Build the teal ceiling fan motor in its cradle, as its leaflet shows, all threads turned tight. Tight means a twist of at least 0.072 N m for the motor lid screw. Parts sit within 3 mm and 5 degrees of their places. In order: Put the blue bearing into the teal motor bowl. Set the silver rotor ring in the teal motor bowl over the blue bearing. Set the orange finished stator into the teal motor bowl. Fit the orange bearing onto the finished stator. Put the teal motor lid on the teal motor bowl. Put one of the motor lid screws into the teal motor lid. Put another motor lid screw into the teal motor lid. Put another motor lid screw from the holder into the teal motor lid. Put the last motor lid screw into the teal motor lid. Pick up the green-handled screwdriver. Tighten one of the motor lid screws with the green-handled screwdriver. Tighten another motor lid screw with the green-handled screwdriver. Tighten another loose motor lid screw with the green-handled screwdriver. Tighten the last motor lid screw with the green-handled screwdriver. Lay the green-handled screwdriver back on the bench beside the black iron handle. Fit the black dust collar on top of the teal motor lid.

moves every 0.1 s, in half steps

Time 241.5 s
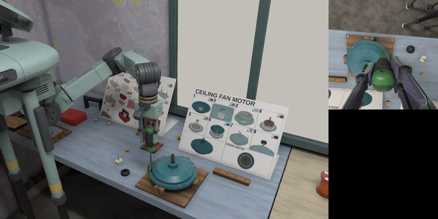C528 R487645460499600500406499534031e448599540

R500500500500376500500e498498501
R500500500500376498500e502504500
R500498502500376500500e500500502
R500498500500374500500e502504500
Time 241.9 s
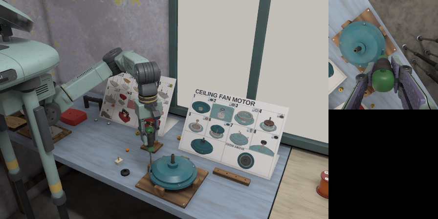C528 R487645460500600500414500450031e448600540

R500500502500374500500e496494499
R500500500500376500500e500500500
R500500502500378500500e498494500
R500500500500376500500e500500502
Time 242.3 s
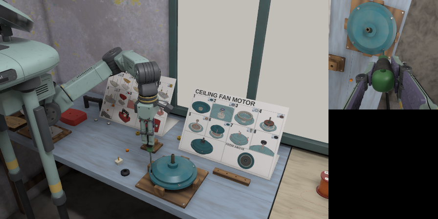C528 R487645460500600500483500402031e448599541

R498500500500374500500e500502500
R498498500500374500500e502504499
R498500500500376500500e500498498
R500500500500376500500e498496500
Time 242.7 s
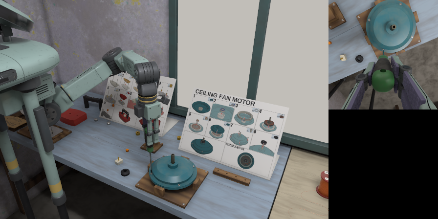C528 R486645460500600500566500425031e448599541

R500500500500376500500e502504499
R500500500500386500500e502502499
R500506500500422502500
R500514500500478502500
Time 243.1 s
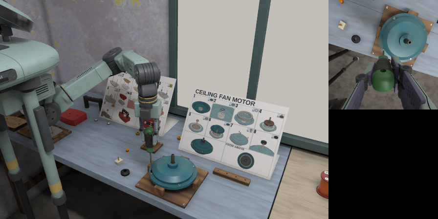C528 R486646460500600500598500480031e448599541

R500512500500542500500
R500504500500592500500
R500502500500618500500
R500502500500624500500
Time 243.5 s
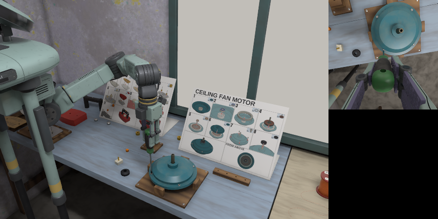C528 R486646460500600500568500426031e450604541

R500502500500626500500
R500502500500626500500e510526501
R501502502500624502500e502506500
R502502500500626502500
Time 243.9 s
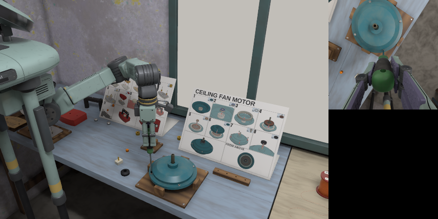C528 R487646460500600500487500401031e452609541

R500502500500628502500e498498501
R500502500500626500500
R500502500500624500500e498496501
R500502500500624500500e502502499
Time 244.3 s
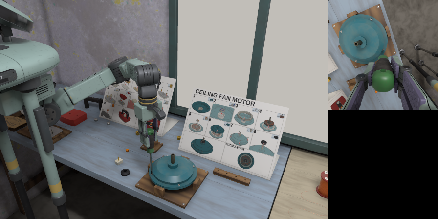C528 R487646460500600500415500447031e452609541

R500502500500626500500e500498500
R500502500500626500500e500500498
R500502500502626500500e499494498
R500502500502626500500e500498498
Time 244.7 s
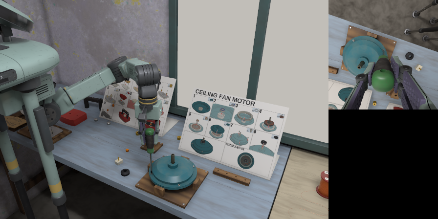C528 R487647460500600500405500532031e452609541

R500502500502624500500e505506497
R500502500500624500500e500498498
R500502500500622500500
R498502500502626500500e498494500
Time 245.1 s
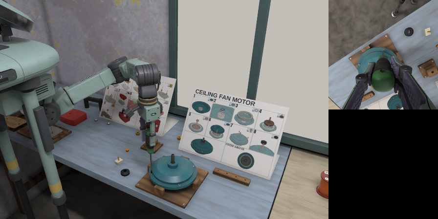C528 R486647460500600499463501593031e452609541

R500502500502624500500
R500502500500618500500e500500498
R500502500500576500500
R500502500500530500500
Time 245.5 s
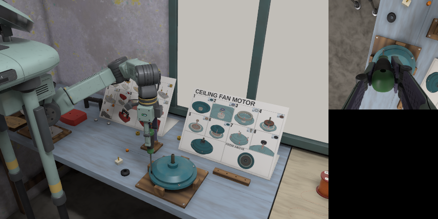C528 R486647460500600500529500596031e452609540

hold
hold
R500494500
R500488500500492500500
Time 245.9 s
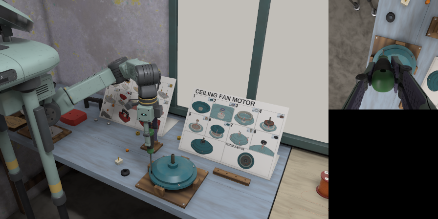C528 R486646460500600500530500596031e452609540

R500488500502452500500
R500494500502406500500
R500498500500380500500
R502500500500374500500
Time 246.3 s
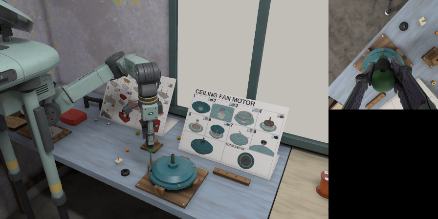C528 R486645460500600500466500594031e450604540

R502500500500376500500e487474501
R500498500500374498500e492482500
R500500500500378498500e498498501
R500500500500378500500e496494501
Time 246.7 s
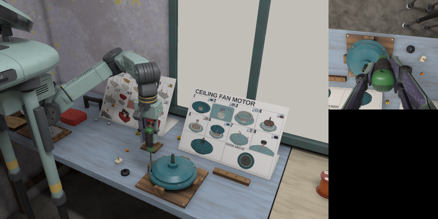C528 R486645460500600500406500534031e448600540

R500500500500376500500e500502500
R500498500500374500500e498496501
R500500500500378500500e501506502
R500500502500374500500e498494501
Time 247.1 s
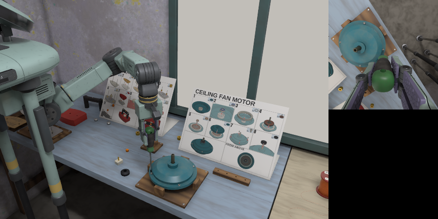C528 R487645460500600500414500450031e448599540

R500500500500376500500e501504502
R500498500500376498500e500500500
R500500500500378500500e502504500
R500500502500376500500e498494500
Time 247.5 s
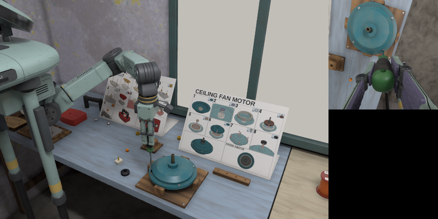C528 R487645460500600500483500402031e448600540

R498500500500376500500e500500500
R498500500500374500500e502504499
R498498500500374500500e500500498
R500498500500376500500e500498498
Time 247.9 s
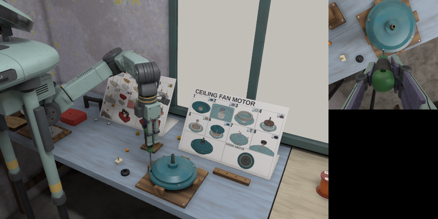C528 R486645460500600500565500424031e448600541

R500500500502372500500e499494498
R500502500500384500500
R500508500500424500500
R500512500500476500500
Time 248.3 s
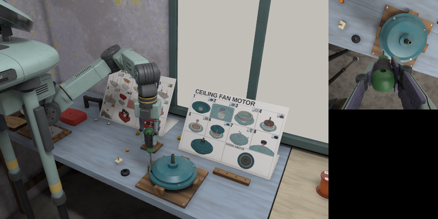C528 R486646460500600500598500480031e447597540

R500510500500544500500
R500504500500594500500e520542503
R500502500500620500500
R500502502500622500500e514534502
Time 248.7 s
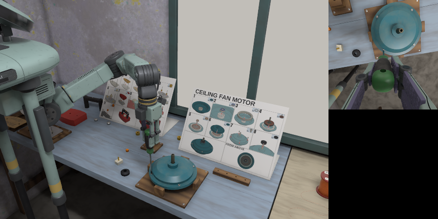C528 R486647460500600500567500426031e450603541

R500502502500626502500
R500502500500626502500
R502502500500626502500e511522497
R500502500500622502500e504506499
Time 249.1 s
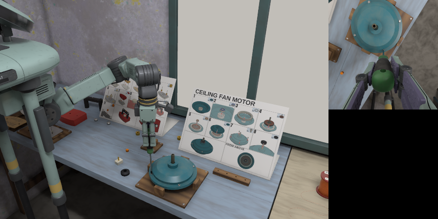C528 R487647460500600500485500401031e452608540

R500502500500622500500
R500502500500624500500e500500500
R500502500500626502500
R500502500500626502500e498494500
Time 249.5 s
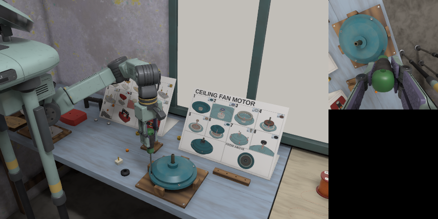C528 R487647460500600500415500447031e452609541

R500502500502626500500
R500502500501626502500e501498496
R500502500501626502500e500500498
R500502500500624502500e500500498
